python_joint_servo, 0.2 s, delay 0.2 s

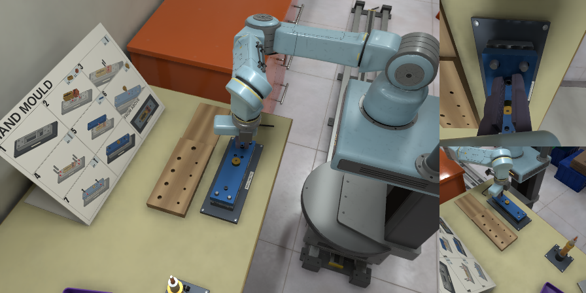R joints 8 94 103 114 138 -130 -133, 418 291 805, 0 0 -100, -96 -27 0, 10. Torso joints 431. Camera 289 852 1520, 21 -58 -79, -95 -33 -1
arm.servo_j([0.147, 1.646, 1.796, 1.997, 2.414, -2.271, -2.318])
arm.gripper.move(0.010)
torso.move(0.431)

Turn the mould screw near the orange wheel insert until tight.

arm.servo_j([0.156, 1.540, 1.701, 1.988, 2.342, -2.068, -1.846])
arm.gripper.move(0.000)
